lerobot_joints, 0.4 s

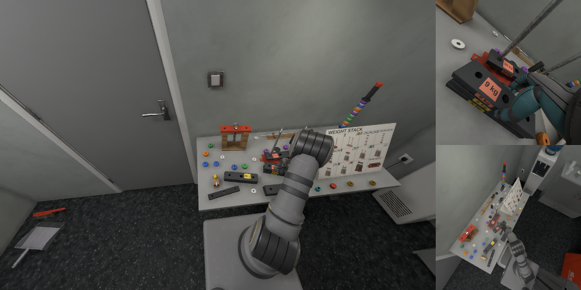R joints 34 47 -10 108 127 19 -137, 439 -284 41, 0 0 -100, 91 -41 0, 42, tips 13 14 104, 17 67 105, 3 71 105. Torso joints 580. Base. Camera 18 148 790, 66 -8 -75, -12 -99 0
{"j1.pos": 33.6, "j2.pos": 47.0, "j3.pos": -9.6, "j4.pos": 108.4, "j5.pos": 126.8, "j6.pos": 19.1, "j7.pos": -136.9, "grip.pos": 52, "thumb_x.pos": 12.7, "thumb_y.pos": 14.2, "thumb_z.pos": 104.3, "index_x.pos": 16.8, "index_y.pos": 67.4, "index_z.pos": 104.8, "middle_x.pos": 3.1, "middle_y.pos": 70.5, "middle_z.pos": 105.2, "t1.pos": 579.8, "forward.pos": 0.0, "left.pos": 0.0, "turn_left.pos": 0.0}

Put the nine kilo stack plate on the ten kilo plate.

{"j1.pos": 43.5, "j2.pos": 35.8, "j3.pos": -0.4, "j4.pos": 112.9, "j5.pos": 106.6, "j6.pos": 14.1, "j7.pos": -124.5, "grip.pos": 34, "thumb_x.pos": 15.5, "thumb_y.pos": 46.8, "thumb_z.pos": 93.0, "index_x.pos": 16.7, "index_y.pos": 43.9, "index_z.pos": 99.1, "middle_x.pos": 3.5, "middle_y.pos": 57.2, "middle_z.pos": 102.3, "t1.pos": 580.8, "forward.pos": 0.0, "left.pos": 0.0, "turn_left.pos": 0.0}
